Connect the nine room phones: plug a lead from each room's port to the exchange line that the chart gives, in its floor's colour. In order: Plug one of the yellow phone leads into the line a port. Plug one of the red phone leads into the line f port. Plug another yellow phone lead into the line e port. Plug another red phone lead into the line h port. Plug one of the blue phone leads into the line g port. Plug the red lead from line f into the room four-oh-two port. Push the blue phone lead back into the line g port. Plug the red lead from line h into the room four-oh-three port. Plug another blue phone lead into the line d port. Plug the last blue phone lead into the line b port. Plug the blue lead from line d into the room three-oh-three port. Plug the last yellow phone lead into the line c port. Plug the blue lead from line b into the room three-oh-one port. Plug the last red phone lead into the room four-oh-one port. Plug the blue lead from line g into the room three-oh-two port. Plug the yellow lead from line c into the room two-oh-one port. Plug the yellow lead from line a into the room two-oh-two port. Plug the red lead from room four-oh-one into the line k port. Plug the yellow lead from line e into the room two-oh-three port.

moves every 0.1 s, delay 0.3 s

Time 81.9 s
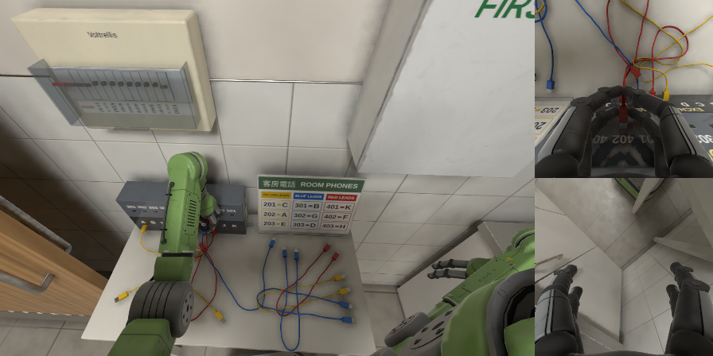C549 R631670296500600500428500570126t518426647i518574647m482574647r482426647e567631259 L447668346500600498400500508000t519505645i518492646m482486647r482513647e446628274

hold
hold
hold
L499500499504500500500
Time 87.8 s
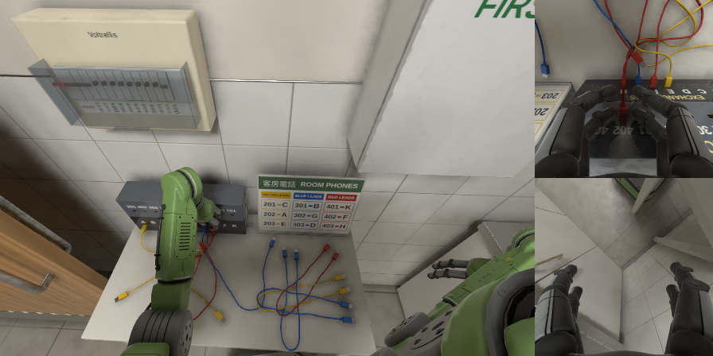C549 R631670296500600500428500570126t518426647i518574647m482574647r482426647e567631259 L447666349501598518400500507021t518519647i518482647m482481647r482519647e446635266

L502499473496470499500
L502502474496467499500
L500507475496470499500
L499514479496477498500
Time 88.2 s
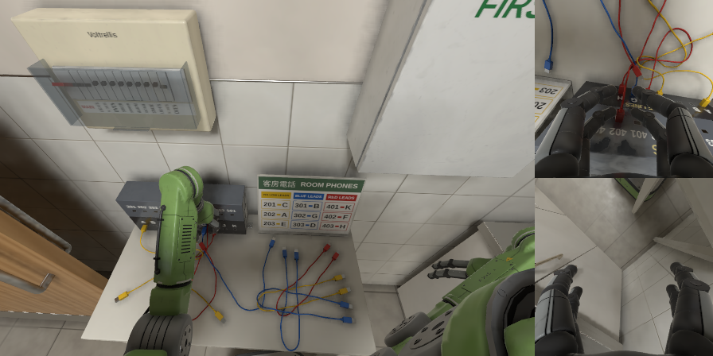C549 R631670296500600500428500570126t518426647i518574647m482574647r482426647e567631259 L448664340497599513403500477021t518519647i518482647m482481647r482519647e447634262

L498524485496488498500
L498530492496496498500
L498530496496499498500
L499525498497500497500
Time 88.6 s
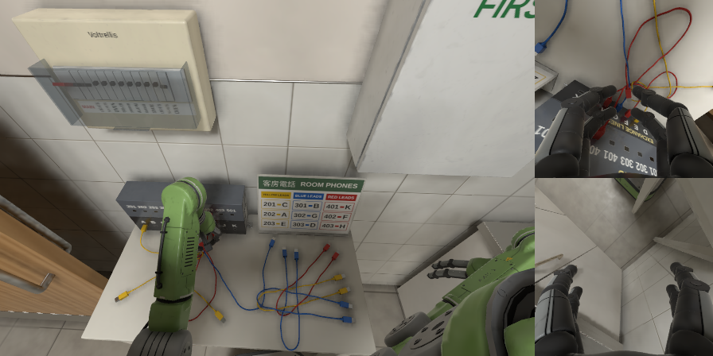C549 R631670296500600500428500570126t518426647i518574647m482574647r482426647e567631260 L448672331496600506416500446021t518519647i518482647m482481647r482519647e447638256

L499518499497500497500
L499510499
L499504499
L499500499500500500500
